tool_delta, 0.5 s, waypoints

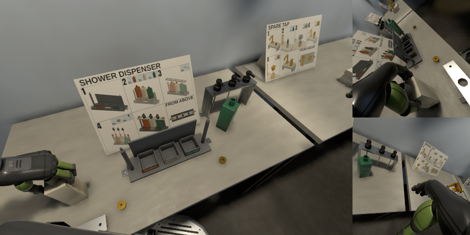R 434 256 232, 0 100 0, 12 0 99, 96, tips 15 -12 123, 21 106 124, 4 106 125, -13 107 122, -28 104 102. L -326 444 134, 0 100 0, -87 0 -49, 46, tips 15 -15 124, 24 -76 125, 7 -76 125, -10 -41 61, -21 -40 55. Base. Head 7 50. Camera 570, 0 77 64, 100 0 0

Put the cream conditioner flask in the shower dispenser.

R500500500 L504493479500500508485t502473494i498514497m499515496r500499496l500499497 B500500500
